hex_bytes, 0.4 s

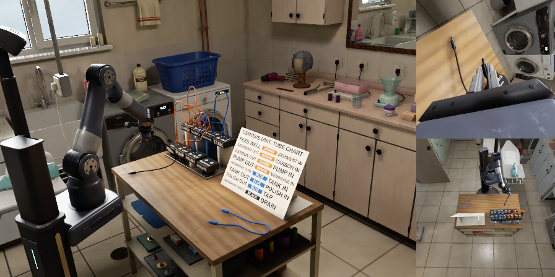R -388 749 1873, -25 77 59, -22 -64 74, 13. Base. Camera 935, -2 37 93, 100 6 0

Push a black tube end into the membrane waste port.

7368A94277BF520342FF2800800800
